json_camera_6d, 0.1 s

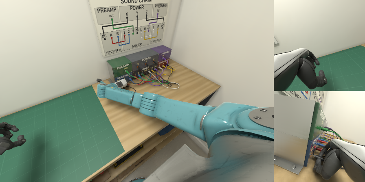R -107 -35 750, -5 18 98, 84 -52 14, 0, tips 18 37 105, 18 58 108, 7 46 62. L -445 165 388, 3 29 96, 76 62 -21, 12, tips 17 -28 107, 17 -66 108, 6 -44 74. Base. Head -33 45. Camera 510, 0 -71 -71
{"right": {"position": [-0.107, -0.035, 0.750], "rotation": [-0.539, -0.834, 0.121, 0.841, -0.523, 0.138], "gripper": 0.000, "thumb": [0.018, 0.037, 0.105], "index": [0.018, 0.058, 0.108], "middle": [0.007, 0.046, 0.062]}, "left": {"position": [-0.445, 0.165, 0.388], "rotation": [0.650, -0.733, 0.201, 0.759, 0.617, -0.207], "gripper": 0.012, "thumb": [0.017, -0.028, 0.107], "index": [0.017, -0.066, 0.108], "middle": [0.006, -0.044, 0.074]}, "base": [0.000, 0.000, 0.000], "head": [-0.577, 0.785]}

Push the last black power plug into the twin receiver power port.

{"right": {"position": [-0.108, -0.035, 0.747], "rotation": [-0.534, -0.836, 0.125, 0.843, -0.517, 0.148], "gripper": 0.000, "thumb": [0.019, 0.051, 0.098], "index": [0.022, 0.045, 0.099], "middle": [0.007, 0.046, 0.062]}, "left": {"position": [-0.445, 0.164, 0.388], "rotation": [0.650, -0.733, 0.201, 0.759, 0.617, -0.207], "gripper": 0.012, "thumb": [0.017, -0.028, 0.107], "index": [0.017, -0.066, 0.108], "middle": [0.006, -0.044, 0.074]}, "base": [0.000, 0.000, 0.000], "head": [-0.579, 0.785]}
